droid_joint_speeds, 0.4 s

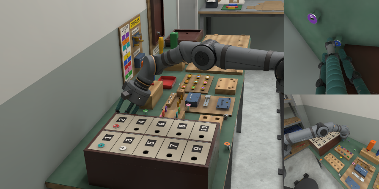R joints -9 25 82 34 21 52 10, 852 -29 49, 48 29 -83, -72 -41 -56, 35. Torso joints 787. Base. Camera 315 1107 755, 31 -85 -41, -95 -32 -6

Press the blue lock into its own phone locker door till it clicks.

[0.01, -0.01, 0.05, -0.03, 0.03, -0.02, -0.02, 0.73, 0.000, 0.000, 0.000, 0.000]
